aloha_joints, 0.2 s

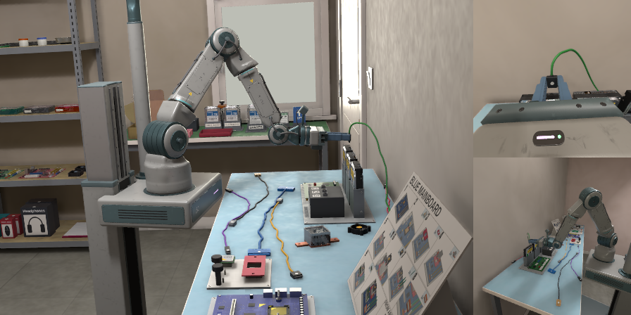R joints -64 39 -34 129 25 -61 11, 593 264 196, 98 19 -7, 19 -98 2, 21. Torso joints 540. Base. Camera 754 -1696 571, -26 94 -22, 97 25 -5
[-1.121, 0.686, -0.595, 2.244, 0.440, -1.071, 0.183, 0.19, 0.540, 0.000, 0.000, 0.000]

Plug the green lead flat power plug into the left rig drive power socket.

[-1.121, 0.717, -0.587, 2.233, 0.477, -1.097, 0.191, 0.00, 0.540, 0.000, 0.000, 0.000]
